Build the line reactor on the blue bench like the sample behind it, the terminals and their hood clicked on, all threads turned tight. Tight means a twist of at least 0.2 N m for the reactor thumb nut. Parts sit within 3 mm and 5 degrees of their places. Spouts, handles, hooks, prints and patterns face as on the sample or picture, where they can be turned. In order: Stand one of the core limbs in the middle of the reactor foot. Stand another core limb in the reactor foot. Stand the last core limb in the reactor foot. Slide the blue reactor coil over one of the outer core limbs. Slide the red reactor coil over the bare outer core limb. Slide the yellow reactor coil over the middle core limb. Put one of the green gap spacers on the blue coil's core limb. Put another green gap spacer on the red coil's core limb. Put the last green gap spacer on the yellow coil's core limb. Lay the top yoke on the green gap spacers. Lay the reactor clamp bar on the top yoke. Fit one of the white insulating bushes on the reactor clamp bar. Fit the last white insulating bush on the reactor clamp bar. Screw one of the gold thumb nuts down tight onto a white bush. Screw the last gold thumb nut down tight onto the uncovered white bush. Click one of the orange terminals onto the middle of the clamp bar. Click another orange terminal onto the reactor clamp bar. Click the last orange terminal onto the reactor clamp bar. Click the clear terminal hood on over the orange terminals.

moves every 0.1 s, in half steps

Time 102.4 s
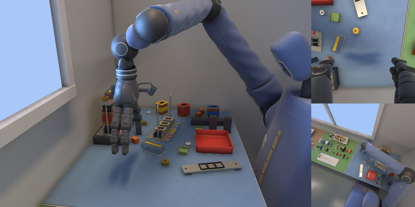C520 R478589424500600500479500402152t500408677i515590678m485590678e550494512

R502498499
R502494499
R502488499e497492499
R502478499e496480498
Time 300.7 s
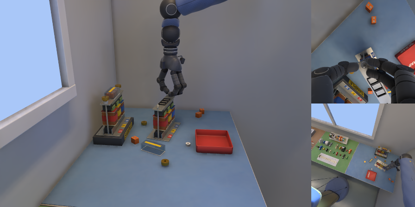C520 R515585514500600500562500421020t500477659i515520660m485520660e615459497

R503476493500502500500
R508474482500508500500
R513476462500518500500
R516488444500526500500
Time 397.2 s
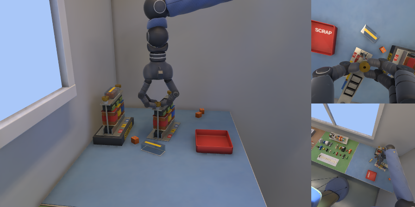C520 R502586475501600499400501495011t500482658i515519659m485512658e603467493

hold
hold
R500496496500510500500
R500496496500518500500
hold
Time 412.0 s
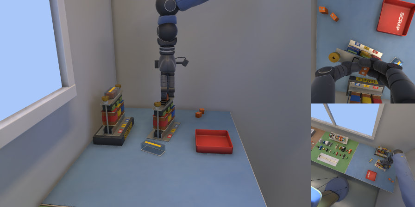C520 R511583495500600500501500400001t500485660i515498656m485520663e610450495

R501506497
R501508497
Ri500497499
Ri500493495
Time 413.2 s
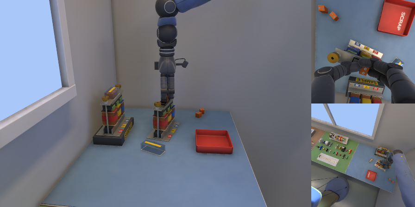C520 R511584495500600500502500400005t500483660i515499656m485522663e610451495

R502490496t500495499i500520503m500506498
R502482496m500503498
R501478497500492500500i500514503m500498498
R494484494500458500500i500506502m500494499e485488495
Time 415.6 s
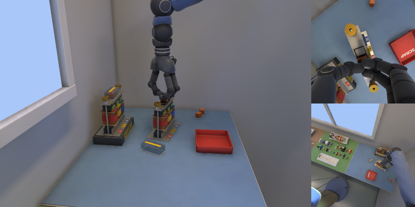C520 R506583492501600501573500431000t500492655i515506656m485507660e604449493

Rt500500504
R506520499t500492504i500509504m500507500
R506510499t500480505i500520504m500516500
R506500499t500475506i500524504m500516500
R506492499t500474507i500526505
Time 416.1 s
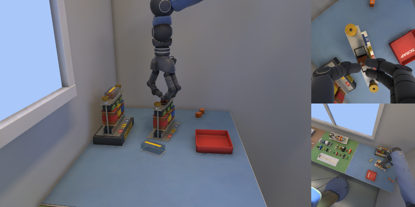C520 R506583492501600500573499431016t500480656i515518658m485519660e604449493

R508488498498498501500t500481505i500519504
R515480505500492500500t500500499i500505502m500502500
R525474515500482500500t500508498i500494500
R537482522500474500500t500509498i500491499
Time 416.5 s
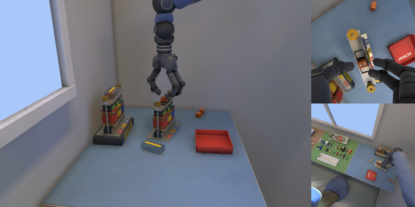C520 R508581494501600500576499435040t500467660i515533661m485524660e609448495

R544490532502468499500t500505499i500493499
R546496535502466499500
R546498535501466497500
R545498533501466497500
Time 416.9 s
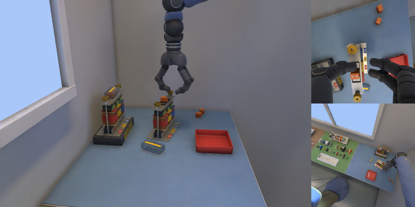C520 R518579501501600501589499455029t500473658i515525660m485524660e617448497

R545498533501466497500e536514509
R545500533502466499500
R546502535501466497500
R545508533501466497500
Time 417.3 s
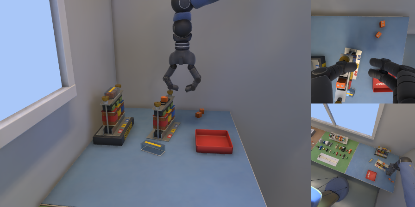C520 R529580511503600501599497484029t500473658i515525660m485524660e627450499

R545520533501466497500
R545538533501466497500
R546556535502468499500
R546570535500466500500
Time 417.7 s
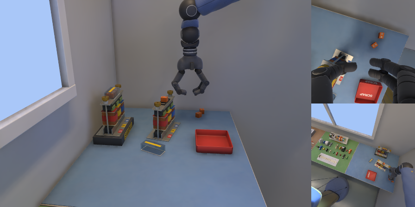C520 R539589519504600502599496510029t500473658i515525660m485524660e632453500

R545574533499466498500e497520502
R544576532501468497500e486520499
R542574531502468499500e487522498
R532560523501476502500
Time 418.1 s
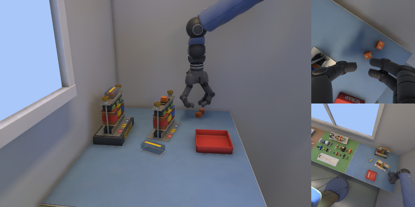C520 R549606527506600503593494535029t500473658i515525660m485524660e631457500

R523542515501484502500e496530500
R512522505e495522499
R506506499e495514499
hold
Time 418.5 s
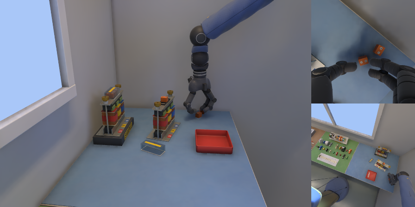C520 R552613529505600503591494542029t500473658i515525660m485524660e632461500

hold
R501504497
R502514499
R502516499e485520498
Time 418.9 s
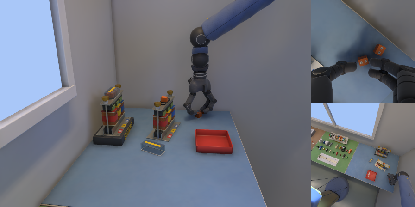C520 R552614529505600503591494542029t500474658i515525660m485524660e632462500

R501514497e487524498
R502510496e493518497
R502504496e490516499
Re490512499
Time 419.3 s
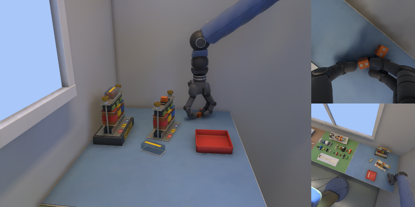C520 R552618529505600503591494542029t500474658i515525660m485524660e632465500

hold
hold
hold
Rt500506500i500491500m500492500
Rt500510500i500488500m500489500
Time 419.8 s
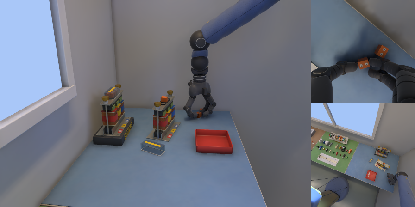C520 R552618529505600503591494542022t500476659i515521661m485521660e632465500

Rt500510500i500493500m500493500
Rt500497500i500500499m500495500
Rt500504495i500491495m500496497
Rt500512491i500485492m500490494
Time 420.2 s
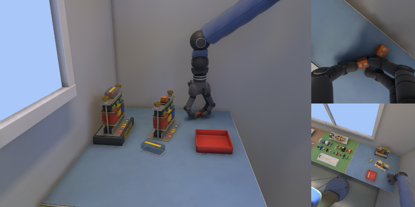C520 R552618529505600503591494542017t500477658i515519660m485513659e632465500

Rt500519488i500481490m500487491
Rm500490494
Rt500520488i500478489m500492497
Rt500520489i500476489m500496500
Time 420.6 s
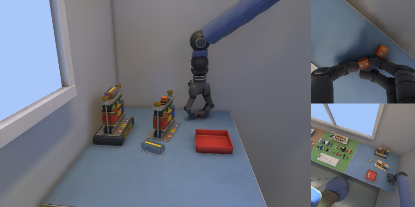C520 R552618529505600503591494542009t500480658i515521661m485501652e632465500

Rt500520488i500475488
Rt500519488i500475488m500499501
Rt500516490i500477490m500501502
R502482499t500513492i500480491m500504503
R502458499t500510494i500482493m500505503
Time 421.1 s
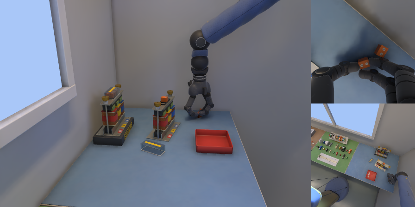C520 R552617529505600503591494542008t500481659i515522662m485501654e633465500

R499430494500502500500t500509495i500483493m500505503
R493408488500506500500t500508495i500485494m500504502
R482398478500514500500t500507495
R473402470499522498500m500502501
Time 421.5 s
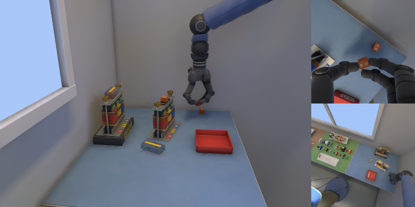C520 R550599527504600503593495537011t500480660i515521662m485506657e640460501

R462406464499526498500t500508495
R458410460499528498500t500511494i500484493m500499500
R456416457500532500500t500512494m500498499
R453426456500534500500t500512493i500483492
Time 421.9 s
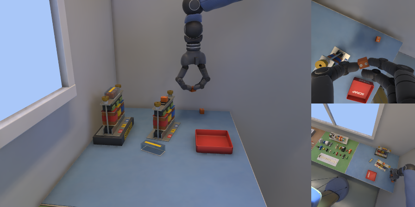C520 R542582520504600502598495519012t500479660i515520662m485506657e638457501

R452440454499534498500e449478493
R453460451499536498500i500484493
R450472451497536499500
R451480452498534501500t500511494
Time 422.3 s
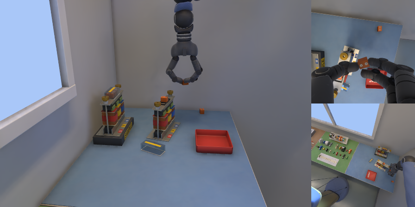C520 R529571509505600500599495488011t500479660i515520662m485505656e629453500

R452482454500534500500e447488489
R454486453499534498500e438478486
R453486451500534500500e440484485
R453490451500536500500
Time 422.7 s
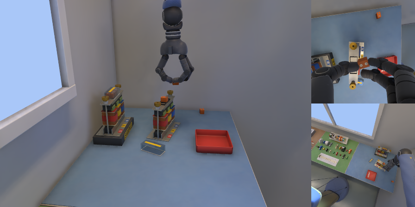C520 R518568499505600499593495463011t500479660i515520662m485505656e617449497

R454494453498536501500
R452498454498534501500t500510495m500501501e446492483
R458518457500530500500e436490478
R464544463500526500500t500510494m500501500e445510482
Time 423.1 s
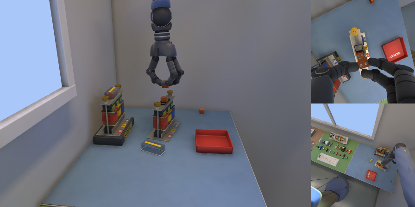C520 R508569491505600497581494442011t500479660i515520662m485505657e606447494

R479560476500518500500i500485493e457526486
R494558490e474530492
R502542496e489526497
hold
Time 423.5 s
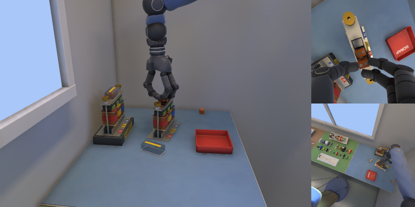C520 R504582487506600497575494434012t500479660i515520662m485506657e600452492

Rt500511494i500484493m500499500
R502496496i500484492
hold
hold
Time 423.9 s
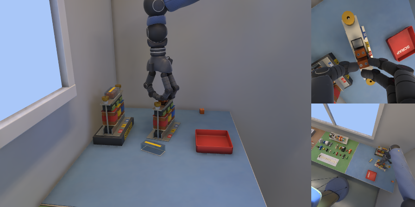C520 R504583487505600497575494434011t500479660i515520662m485505656e600452492

hold
hold
R502496499
hold
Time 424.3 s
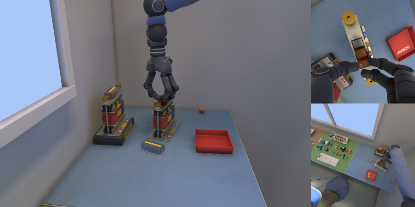C520 R504583487505600497575494434011t500479660i515520662m485505656e600452492

hold
R504500495t500510494i500485493m500501500
R506502494500498500500
R504506495
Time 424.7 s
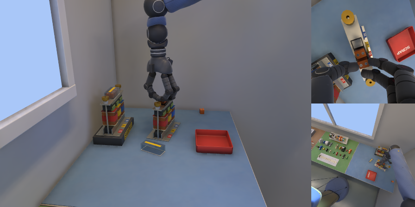C520 R504584487505600497575494434011t500479660i515520662m485506656e600453492

R502506496i500484492
R501504497
R501498497t500511494m500499500
Rt500512494i500483492
Rt500512493
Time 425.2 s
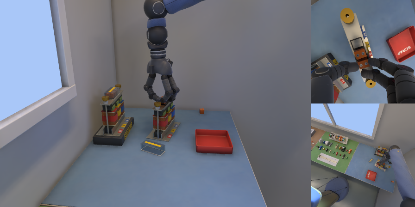C520 R504585486505600497575494434011t500479660i515520662m485505656e600453492

Rt500509495i500487494
R503496498t500503499i500495499
R503494498t500499500i500501500m500501500
R501492497t500498500i500502500m500503500
R501490497t500496499i500503499m500505500
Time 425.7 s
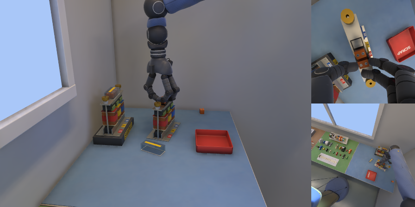C520 R504584487505600497575494434015t500477660i515522663m485507656e600453492

R502482496t500495499i500504499m500505500
R504476495i500504499m500512502
R504480495t500501500i500500499m500512503
Rt500502500i500498499
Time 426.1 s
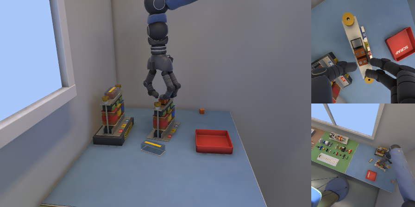C520 R505581486505600497575494435025t500474659i515525661m485518659e601452492

Ri500497499m500505502
Rt500501499i500498499
Rt500506500i500495499m500497501
Ri500494499m500495500
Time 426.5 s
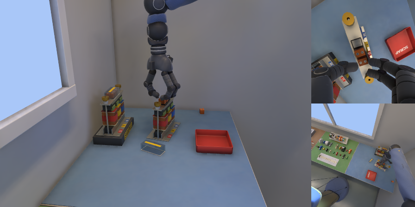C520 R505581486505600497575494434020t500478659i515521660m485520660e601452492

R503494498t500505500m500495500
Rt500504500i500495500m500495500
R502500496i500495500m500495500
R501504497t500503499i500495500m500495500
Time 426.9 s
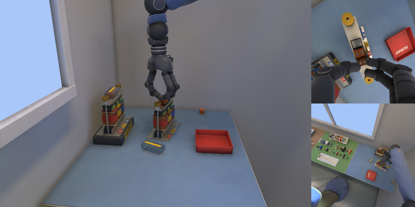C520 R505581486505600497575494434009t500483659i515515660m485513660e601452492

R501506497t500504499i500495500m500495500
R502510496t500504500i500495500m500495500
R502514496i500495500m500495500
R503520498t500502502i500496501
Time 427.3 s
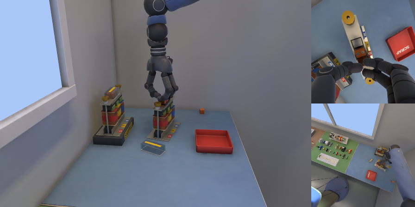C520 R504582486505600497575494434000t500488656i515508658m485508660e600453492

R506524499499500498500t500502502
R506524499
hold
R508522498t500501503
hold
R508520498t500494503i500508502m500508500
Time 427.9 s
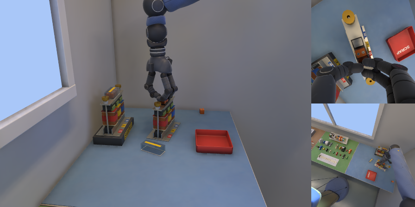C520 R504583486505600497575494434000t500490656i515507658m485507660e599453492

R508512498t500483505i500519503m500517500
R508500498t500479505i500522503
R508492498t500478506i500523504
R506488499500502500500t500483505i500516502
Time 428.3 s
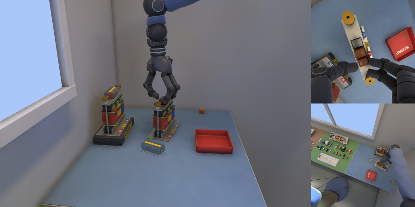C520 R505583487506600497575494434029t500473659i515527660m485522660e600453492

R512480505502510499500t500498501i500501501
R522474513503520501500t500506499i500494500e517490506
R529482522503528501500t500508498i500492500
R534488531504534500500
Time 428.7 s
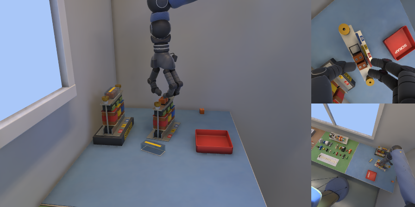C520 R508579489505600498568495427032t500471660i515528660m485523660e605451494

R536496532504536500500i500497500
R534498533504536500500
R536500532504536500500
R536500532505536501500
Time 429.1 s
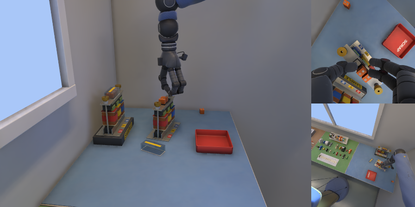C520 R516579498505600500542497409026t500475658i515524660m485523660e613453496

R537502531505536501500
R536506530505536501500
R534514531505536501500
R534520533504538500500
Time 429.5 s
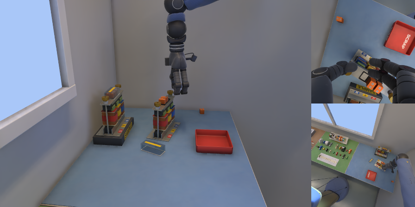C520 R524581505504600502515502401026t500475658i515524660m485523660e621455498

R536524532503538501500e518512503
R534526531504536502500e520510507
R536526532507536503500e521512504
R537524531507536503500
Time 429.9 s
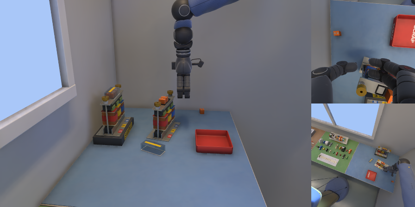C520 R531588513504600504486505401026t500475658i515524660m485523660e627457499

R534524531505536504500
R534526531504536502500
R536526532504536502500
R534526533505536504500
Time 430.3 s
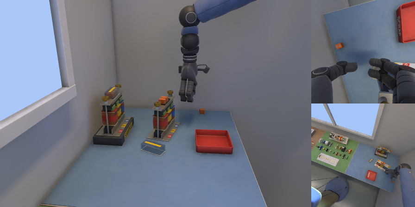C520 R539594521504600506459507409026t500475658i515524660m485523660e633460500

R536526532505536504500
R536524530505536504500
R536524530505536504500
R536526532505536504500
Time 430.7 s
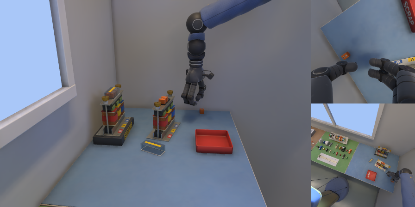C520 R547601528503600509435509424026t500475658i515524660m485523660e638463501

R536526532505536504500
R534524531505536504500
R534526531504534507500
R533528532504534507500e503504501
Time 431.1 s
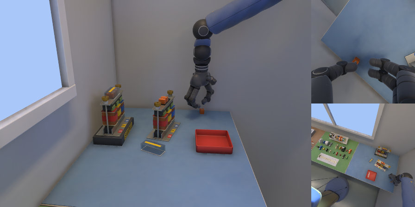C520 R553606535503599511418509443026t500475658i515524660m485523660e642465501

R530528527503528505500e496508500
R519522517502520503500
R514514508503512501500
hold
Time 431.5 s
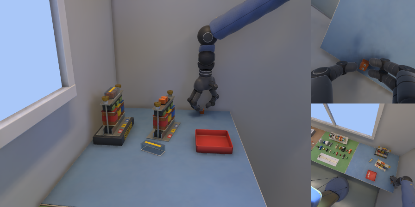C520 R559613541503599512409507460026t500475658i515524660m485523660e643466501

hold
hold
hold
R501506497500498500500
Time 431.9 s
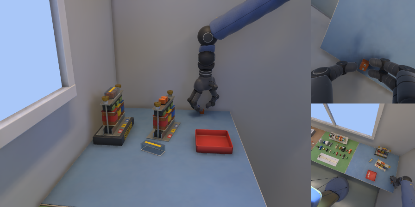C520 R559613541502599513409507460026t500475658i515524660m485523660e643466501

R501516497
R501518497500498500500
R502516496
R502510496
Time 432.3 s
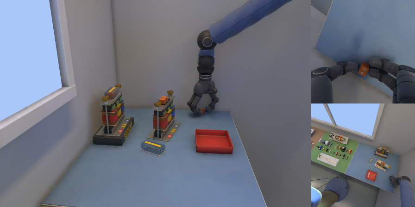C520 R559618541503599512409508459026t500475658i515524660m485523660e641467501

R501504497
R502500499
hold
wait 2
Rt500504500i500495500m500495500
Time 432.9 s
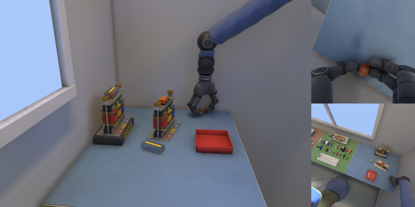C520 R558619541502599512409507459026t500475658i515524660m485523660e640468501

hold
Rt500504500i500495500m500495500
Rt500503500i500495500m500495500
Rt500503500i500495500m500495500
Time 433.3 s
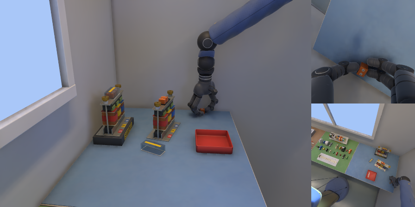C520 R558619541502599512409507459017t500479659i515518660m485518660e640468501

Rt500503500i500495500m500495500
Rt500502498i500498498m500497498
Rt500510493i500493495m500491494
Rt500516489i500488492m500486491
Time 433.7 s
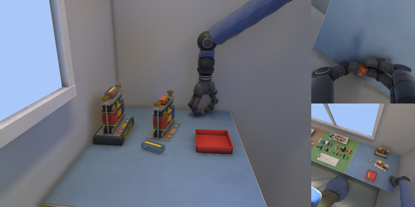C520 R558619541502599512409507459012t500481658i515513658m485517660e640468501

Rt500518489i500488493m500483490
Rt500519490i500490496m500480490
Rm500478489
Ri500497501
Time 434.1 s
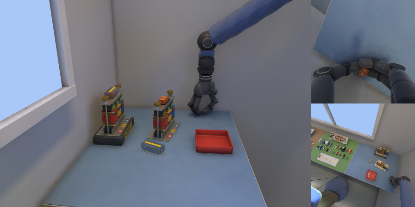C520 R559619541502599512409507459004t500484658i515500652m485519661e640468501

Rt500514491i500500502m500479490
Rt500511493i500503503m500482492
R500496496500504500500t500508496i500506504m500485494
R499492491500514500500t500505497i500507504m500487495
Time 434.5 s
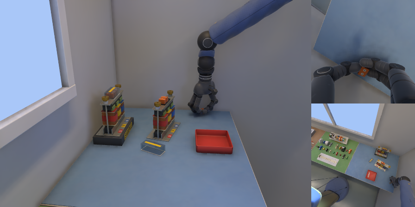C520 R558618541502599512409507460005t500484659i515502655m485519662e640468501

R498490485500524500500t500503498i500506503m500489496
R496488481500530500500t500503498i500505502m500490496
R496488481500536500500t500503498m500491496
R498492480500538500500t500504498m500490496
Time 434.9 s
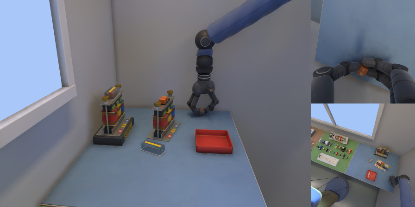C520 R557617538505599512402507482009t500482659i515508658m485517662e639468501

R496494481500536500500t500506497i500499500m500489495
R496496481500536500500t500508496i500498499m500488494e475504496
R496498481500538500500
R496500481500538500500
